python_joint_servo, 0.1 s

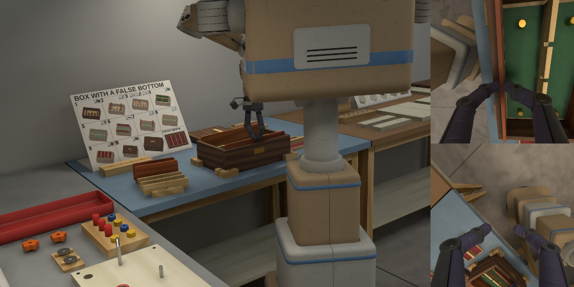R joints 116 35 -115 133 -69 9 15, 292 -237 1073, 0 0 -100, -99 16 0, 34, tips 0 -25 146, 0 25 147. L joints 89 17 -119 108 -61 -6 30, 294 159 923, -7 -2 -100, 86 51 -8, 0, tips 0 8 144, 0 -8 146. Torso joints 632. Base. Camera -1376 326 1381, 96 -2 -27, -4 -100 -7
right.servo_j([2.023, 0.604, -2.000, 2.325, -1.208, 0.154, 0.262])
right.gripper.move(0.034)
right.move_thumb(0.000, -0.025, 0.146)
right.move_index(0.000, 0.025, 0.147)
left.servo_j([1.555, 0.294, -2.084, 1.892, -1.056, -0.104, 0.520])
left.gripper.move(0.000)
left.move_thumb(0.000, 0.008, 0.144)
left.move_index(0.000, -0.008, 0.146)
torso.move(0.632)
base.move(0.000, 0.000, 0.000)

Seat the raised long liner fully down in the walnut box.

right.move_thumb(0.000, -0.026, 0.147)
right.move_index(0.000, 0.026, 0.147)
left.servo_j([1.553, 0.293, -2.085, 1.890, -1.056, -0.105, 0.519])
left.gripper.move(0.001)
left.move_thumb(0.000, 0.010, 0.144)
left.move_index(0.000, -0.010, 0.146)
